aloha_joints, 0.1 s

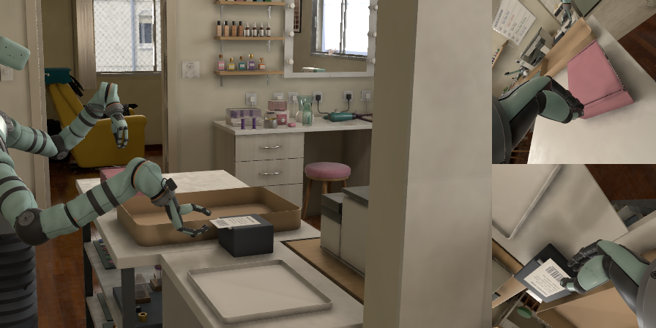R joints 29 57 18 86 84 -91 -161, 598 -542 86, 98 5 -17, -17 -1 -99, 24, tips 13 21 104, 18 58 105, 4 58 105. L joints 55 49 0 102 134 -133 26, 500 240 152, 0 0 -100, -37 93 0, 0, tips 12 -33 104, 18 -40 105, 4 -41 105. Torso joints 200. Base. Camera 160 -2129 567, 32 93 -20, 95 -32 1
[0.961, 0.850, 0.000, 1.783, 2.346, -2.320, 0.449, 0.00, 0.012, -0.033, 0.104, 0.018, -0.040, 0.105, 0.004, -0.041, 0.105, 0.503, 0.992, 0.308, 1.495, 1.468, -1.590, -2.814, 0.30, 0.013, 0.021, 0.104, 0.018, 0.058, 0.105, 0.004, 0.058, 0.105, 0.200, 0.000, 0.000, 0.000]

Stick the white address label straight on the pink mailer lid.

[0.961, 0.850, 0.000, 1.783, 2.345, -2.320, 0.448, 0.00, 0.013, -0.036, 0.103, 0.018, -0.041, 0.105, 0.004, -0.041, 0.104, 0.536, 0.973, 0.281, 1.447, 1.433, -1.560, -2.845, 0.30, 0.012, 0.021, 0.104, 0.018, 0.057, 0.105, 0.003, 0.058, 0.105, 0.200, 0.000, 0.000, 0.000]
